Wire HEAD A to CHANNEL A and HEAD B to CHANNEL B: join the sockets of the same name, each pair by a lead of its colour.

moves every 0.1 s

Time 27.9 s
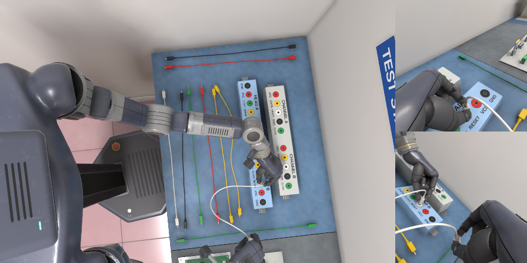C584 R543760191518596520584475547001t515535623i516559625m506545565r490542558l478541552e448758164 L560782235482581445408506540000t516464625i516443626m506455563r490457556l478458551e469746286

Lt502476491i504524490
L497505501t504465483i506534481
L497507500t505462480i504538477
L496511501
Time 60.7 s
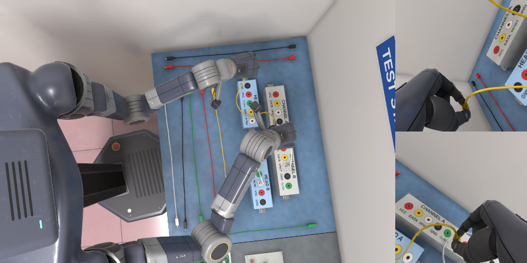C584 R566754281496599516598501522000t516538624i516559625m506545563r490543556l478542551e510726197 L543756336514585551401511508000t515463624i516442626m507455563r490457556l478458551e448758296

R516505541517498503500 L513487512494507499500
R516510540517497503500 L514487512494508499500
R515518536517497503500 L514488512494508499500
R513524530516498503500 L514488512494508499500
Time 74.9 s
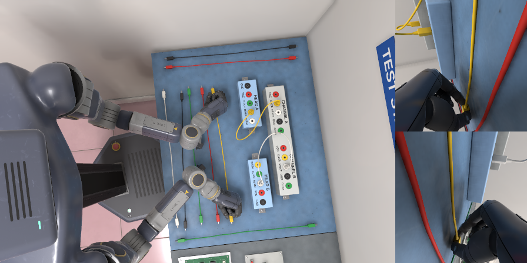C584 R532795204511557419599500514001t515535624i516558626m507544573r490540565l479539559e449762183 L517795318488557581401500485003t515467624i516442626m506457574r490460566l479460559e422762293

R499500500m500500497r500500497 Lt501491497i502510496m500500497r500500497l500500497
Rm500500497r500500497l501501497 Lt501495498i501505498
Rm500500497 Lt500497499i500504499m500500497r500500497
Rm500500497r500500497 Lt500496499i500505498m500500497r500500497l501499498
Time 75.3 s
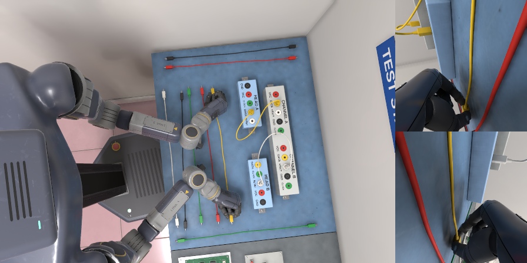C584 R532795204511557419599500514000t515536624i516558626m507543569r491540561l479540555e449762183 L517795318488557581401500485002t515466624i516443625m506456571r490460563l479460556e422762293

Rm500500497r500500497l500500498 Lt500496500i500504499m500500497l500499498
Lm500500497r500499498
Rm500500497r499501497l500500498 Lt501496499l500500499
R499500500501500500500t502513496i503486495m500500497l500501498 L499498500t501495498m500500498r500499499
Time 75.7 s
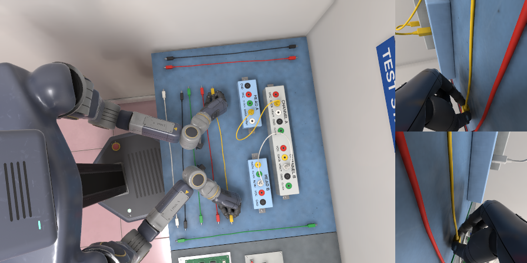C584 R532795204511557419599500514000t515536624i516558626m507544566r491540558l479540553e449762183 L517795318488557581401500485002t515467624i516443626m506456568r490459561l478459554e422762293

R499495500502499500500i503485495 L499493500498501500500i501505498r500499498
R499487501504498500500t502514495i503484494m500501498r500501499l500501499 L499487500497502499500t500493498i501507498m500500498l500500499
R500478501508497501500t501512496i501487495r500502499l500501499 L500483499496503498500
R502472503511495502500t501508498i500491497 L500480498495504498500
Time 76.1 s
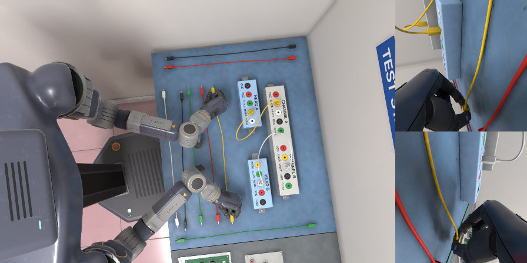C584 R532790205513563423599500517000t515536624i516557626m507544563r490541556l478541551e443762186 L517791317491561579401501487002t515466624i516443626m506456566r490459559l478460553e420762293

R503469505514494502500t501506498i500493498 L500479498495504498500r500499499
R504470506516494503500m500500501r500500501l500500501 L502479497494505498500
R506472508516493503500 L503480496494505498500
R508473511516493504500m500500502 L503480496495504498500
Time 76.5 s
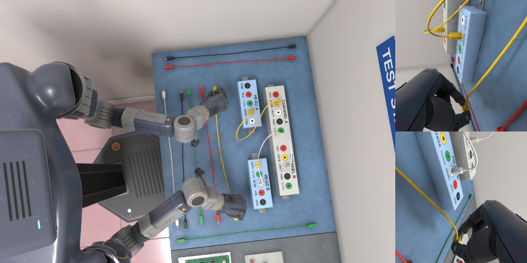C584 R535778209516579441596500526001t515535624i516558626m507545564r490542557l478542551e444762186 L518782316498568574400503495002t515466624i516443626m506456566r490458558l478460553e419762293

R508475513516493505500 L504480495495504498500
R509476514516492505500t501508498i501491497 L504481494494505498500
R510478516517493506500t501507498i501492497m500500499 L504481493494505498500
R510480517517493506500 L505481493494505498500
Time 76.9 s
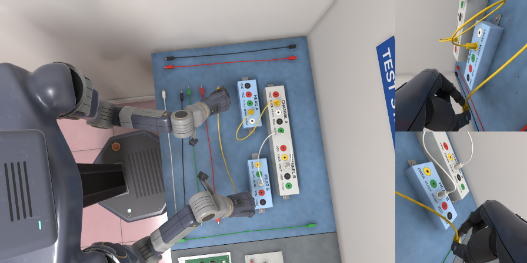C584 R539768216515592464593500537001t515535624i516557626m507545565r490542557l478542552e460760177 L521774313505574567400506501002t515466624i516443626m506456566r490458558l478460553e420762293

R511482519516492507500t501508498m499500500 L506483492494505499500
R512484520516492507500t501507498i501493498 L507484492494505499500
R513486520516493507500m500500501r500500501l501499501 L507484492494505498500
R513488521515493508500 L507484491494504498500
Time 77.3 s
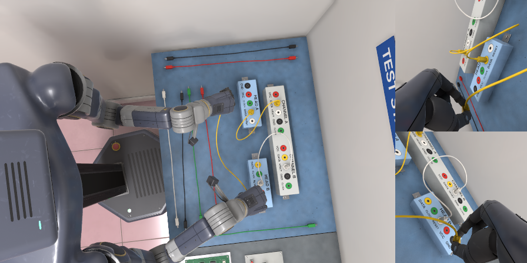C584 R545761225507599489588499547001t515535624i516558626m506545565r490542557l478541552e474755174 L525767309512580559401509509002t515466624i516443626m506456566r490458558l478460553e425762292

R513491522515493509500e525488495 L508485490494504499500
R514494523515493509500t501508498i501492498 L508486490494505499500t502493499
R515498523515493509500t502509497i502490497m500500499r500501499l500501499 L508487489494505499500
R514503523515493509500t502511497i502489496 L509487489494505500500
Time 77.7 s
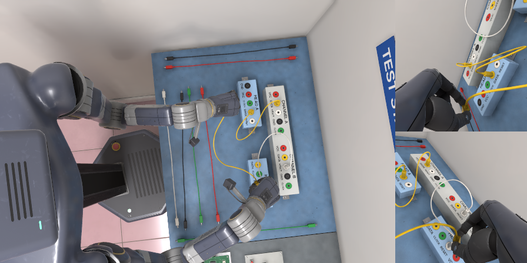C584 R551759236492599511582500557001t515535624i516558626m507545565r490542558l479541553e484750173 L529761304517584551402511515002t515466624i516443626m506456566r490458558l478460553e431762292

R513509522515493509500t502512496i502487495m500500498r500501498 L510487489494506500500
R512514520514492510500t502513496i502486495l500500499 L510489488494506499500
R511520516513492510500t502515495i502485495 L510491488494505499500
R509524513513493510500 L510491488494505500500
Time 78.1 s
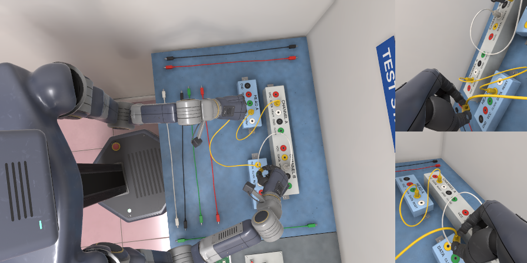C584 R556765246475592530575499566001t516535624i516557626m507545563r490543556l478541551e489747176 L534756298522588541403513522002t516466625i516443626m506456566r490458558l478460553e438761291

R506527509512494510500 L511492487494505500500
R504527505510495508500 L511495487494505500500
R502523503506497505500 L510501488494505500500
R500517501503498503500 L508505490494505500500
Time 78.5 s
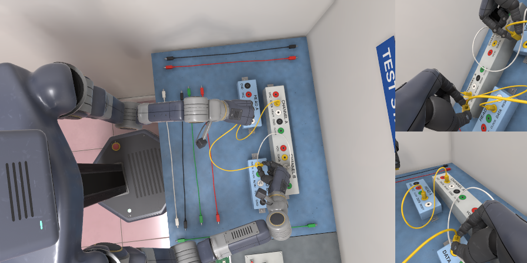C584 R559776249461583540570499572000t516535624i516557626m507545563r490543556l478541551e491746179 L540755292524592531405515528002t516466625i516443626m506456566r490458558l478460553e444759291

R498508500t501512496 L504504494
R498502500501500500500t500508498i502490497 L501500499499501499500
Rt500507498i501492497 L499499500
Rm500500501r500500501l501500501
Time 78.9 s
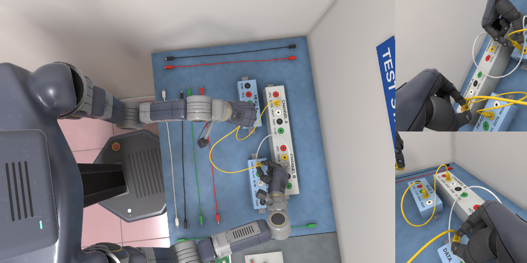C584 R558778250459581541569498572001t515534624i516557626m507545563r490543556l478541551e491747180 L541756291525593528406517530002t516466625i516443626m506456566r490458558l478460553e444759291

Rm500500502
Rr500499501 L499500500
hold
L499500501
hold
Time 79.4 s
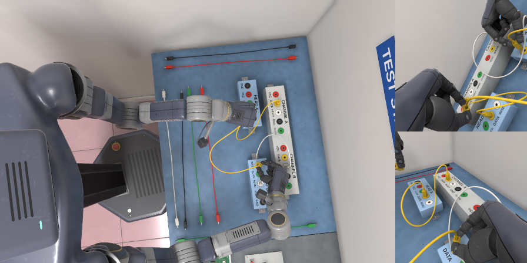C584 R558778250459582541569498572001t515535624i516557626m507545565r490542557l479541552e491747180 L541756291525593528406517530002t516466625i516443626m506456566r490458558l478460553e444759291

hold
Lt500493498i501506498
hold
R499501500t501508498i502490497
R498503500499500500500t501509498
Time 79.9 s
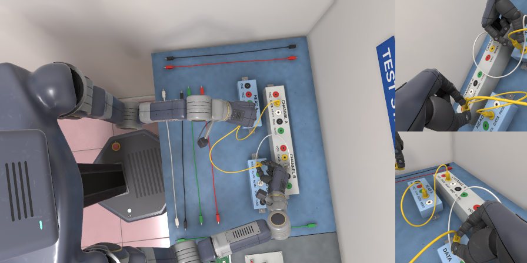C584 R558778249459582541569498572001t515535624i516557626m507545565r490542557l479541552e491747180 L541756291525593528406517530002t515466624i516443626m506456566r490458558l478460553e444759291

R498505501m500500499
R498506501r499501499
R498506500
R498505499
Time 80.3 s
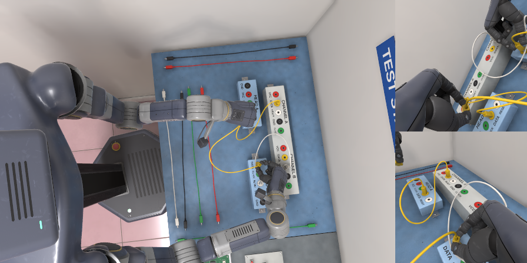C584 R558781250459582541569499572001t515534625i517557626m507545564r490543557l479541552e491747180 L541756291525593528406517530002t515466624i516443626m506456566r490458558l478460553e444759291

R498504500t501510497i501489497
R498503500t501512496i502488496l500500499 L499500500
Rt501514496i502486495m500500499r500500499
Rt501516495i502484494
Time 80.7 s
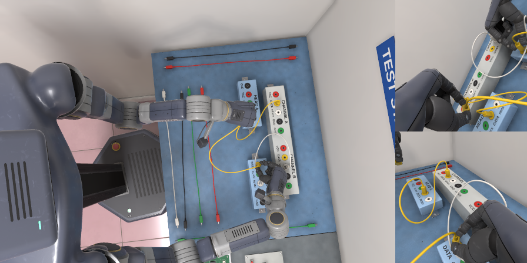C584 R558781249459582541569498572001t515534625i517556626m507545564r490543557l478541551e491747180 L541756291525593528406517530002t515466624i516443626m506456566r490458558l478460553e444759291

Rt501518494i502483493
R498504500t503528489i505473487
R497507500t505537481i508464479
R497510500t505538480i508464478
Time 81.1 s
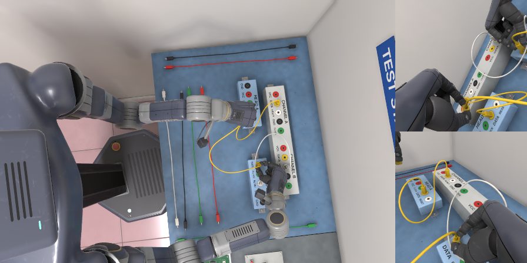C584 R558782249460582541569498572000t515535625i516555626m507545563r490543556l478541551e491747180 L541756291525593528406517530002t515466624i516443626m506456566r490458558l478460553e444759291

R497513500
R496514500t504537481
R494515500i508463478
R494515500
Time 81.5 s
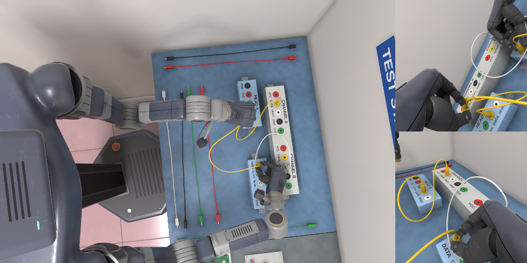C584 R558784249460582542569497572000t517536624i516556626m507545563r490543556l478541551e490748180 L541756291525593528406517530002t515466624i516443626m506456566r490458558l478460553e444759291

R496512500
hold
hold
hold
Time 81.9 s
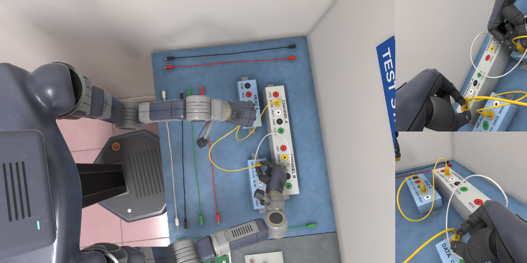C584 R558784249460582542569497572000t517536624i516556626m507545563r490543556l478541551e490747180 L541756291525593528406517530002t515466624i516443626m506456566r490458558l478460553e444759291

hold
hold
R496509500 L505493496496500502500
R496507499t501527488i505473486m500500502r500499502l500500501 L512487491491499505500
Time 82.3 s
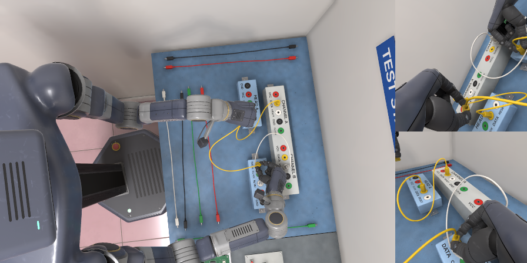C584 R558784249460582542569497572000t517536624i516556626m507545563r490543556l478541551e491747180 L542755290524594525406516530002t515466624i516443626m506456566r490458558l478460553e446759291

R497503499t499508497i501493496m499500504r500499504l501498505 L521485485488498506500
R498499498500500501500t498494500i499508499m499499510r500498508 L527486481486498506500
R500491496502500499500t498491500i499510499l501498507 L528488478485498506500
R502481494504500497500t498490501i499510500e501498493 L528491478485498506500
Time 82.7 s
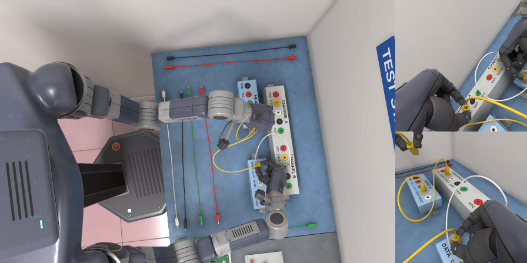C584 R559782249460581542569497572005t516532624i516561625m506544572r490541563l479539556e490748180 L553750282514599506404512524002t515466624i516443626m506456566r490458558l478460553e462751289

R504471492506500496500t498492500i499506500m500500502r500500502l500500503 L528494478486498506500
R506466491508501495500t499498500i499501500m500500501r500500502 L528497477485498505500t501491497i501507498m500500499l501499499
R508466490509501494500t500501500i500499500m500500501 L529502478485497505500t501490496i501509497m500499498r500500499
R510467490510500494500 L529507479485497505500t502489496i502510496l500499498
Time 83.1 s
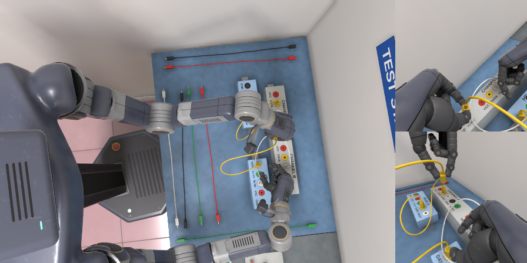C584 R562768245466579551569484570014t514526624i515567625m506544574r490541566l479539559e490747177 L566749271505599484402508518001t515465624i516443626m506456565r490458558l479459553e473742286

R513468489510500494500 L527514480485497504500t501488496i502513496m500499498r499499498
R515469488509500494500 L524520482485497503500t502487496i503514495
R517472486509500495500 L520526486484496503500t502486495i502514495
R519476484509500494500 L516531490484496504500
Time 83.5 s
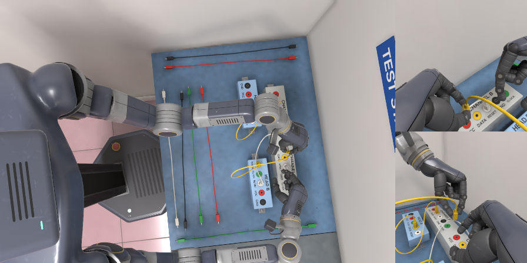C584 R569755240473573563567468567013t515527625i515566625m506544574r490541566l479539559e493744176 L577757261499592461401504513001t515465624i517443626m506455563r490457556l478458551e478737284

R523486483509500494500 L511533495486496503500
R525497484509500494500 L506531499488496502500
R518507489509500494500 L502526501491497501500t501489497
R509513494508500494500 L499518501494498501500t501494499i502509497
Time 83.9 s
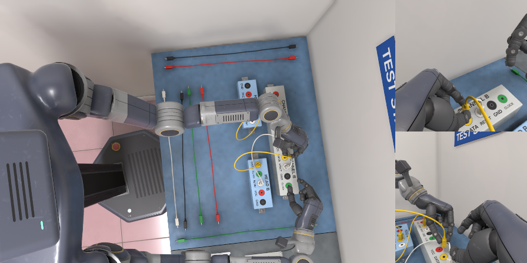C584 R580753233479566572563452561012t515527625i515566625m506544574r490541566l479539559e499739176 L581770259497583445400502507001t515465624i516443626m506455563r489457556l478458551e479737285

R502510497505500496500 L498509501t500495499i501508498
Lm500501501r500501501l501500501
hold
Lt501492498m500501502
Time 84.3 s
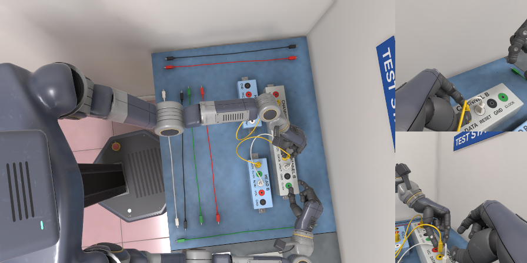C584 R581755232482563575561447559012t515527625i515566625m506544574r490541566l479539559e500739177 L581772259497582443400501506002t515467624i516444626m506456564r490458557l478458552e479737285

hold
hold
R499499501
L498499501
